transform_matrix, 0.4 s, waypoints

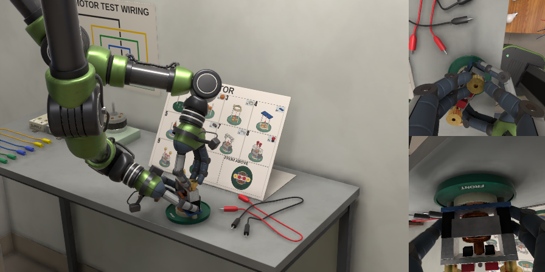R 434 -79 46, 79 -18 -59, 22 98 0, 83, tips 0 -51 145, 12 49 146, -12 50 146. L 431 -117 118, 1 -1 -100, -98 -22 -1, 16, tips 0 17 145, 12 -16 147, -12 -16 146. Base. Camera -417 -1299 855, 55 73 -39, 79 -61 -4
right matrix: -0.579 0.220 0.785 0.434 0.127 0.976 -0.179 -0.079 -0.805 -0.004 -0.593 0.046; gripper: 0.083; thumb: 0.000 -0.051 0.145; index: 0.012 0.049 0.146; middle: -0.012 0.050 0.146
left matrix: 0.221 -0.975 0.012 0.431 -0.975 -0.221 -0.007 -0.117 0.010 -0.010 -1.000 0.118; gripper: 0.016; thumb: 0.000 0.017 0.145; index: 0.012 -0.016 0.147; middle: -0.012 -0.016 0.146
base: 0.000 0.000 0.000

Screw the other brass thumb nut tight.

right matrix: -0.577 0.220 0.787 0.433 0.128 0.976 -0.179 -0.079 -0.807 -0.002 -0.591 0.046; gripper: 0.068; thumb: 0.000 -0.020 0.142; index: 0.012 0.025 0.144; middle: -0.012 0.024 0.143
left matrix: -0.778 -0.629 0.001 0.430 -0.629 0.777 -0.007 -0.114 0.004 -0.006 -1.000 0.119; gripper: 0.001; thumb: 0.000 0.007 0.141; index: 0.012 -0.009 0.143; middle: -0.012 -0.009 0.143
